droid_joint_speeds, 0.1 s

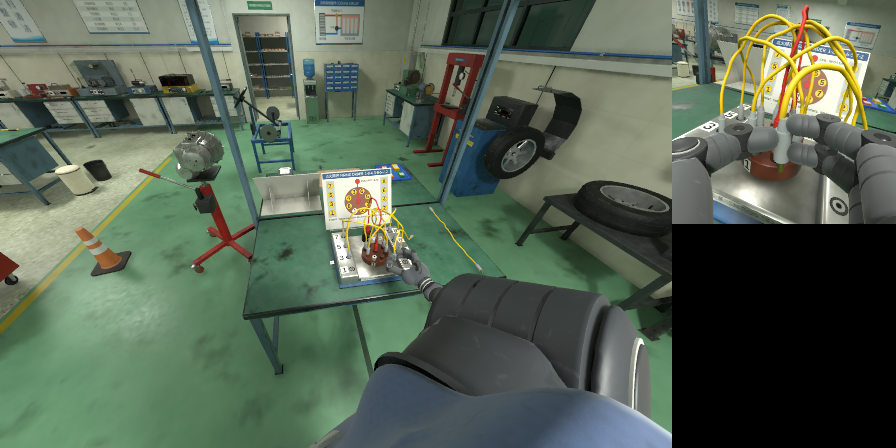R joints -34 8 45 115 -23 1 112, 469 -693 997, 96 -25 -10, -24 -97 10, 6, tips 0 -16 159, 15 11 160, -15 14 160. Torso joints 906. Base. Head -40 39. Camera 115 -62 1732, 59 -49 -64, -64 -77 0

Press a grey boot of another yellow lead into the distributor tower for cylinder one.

[0.29, 0.12, -0.18, -0.25, -0.07, 0.17, 0.01, 1.00, 0.000, 0.000, 0.000, 0.000, 0.000, 0.000, 0.000, 0.000, 0.000, 0.000, 0.000, 0.000, 0.00, 0.00, 0.00]
